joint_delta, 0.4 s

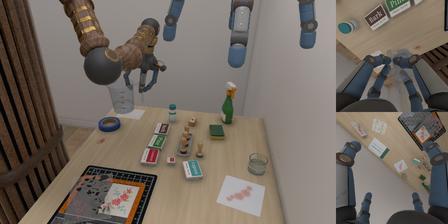R joints 52 102 -76 100 104 -101 -39, 673 -272 642, 0 0 -100, 0 100 0, 195, tips 0 -110 179, 109 0 179, 0 109 179, -109 0 179. L joints -56 58 120 140 -59 -99 15, 298 357 235, -19 -3 -98, 28 -96 -3, 14, tips 0 16 178, 16 0 178, 0 -18 179, -44 0 178. Torso joints 660. Camera 653 -713 741, -18 85 -49, 98 20 0

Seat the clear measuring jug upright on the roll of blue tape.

R501500500500500500500500 L603482593525568515456486t503479487i463497472m504539471r531499486
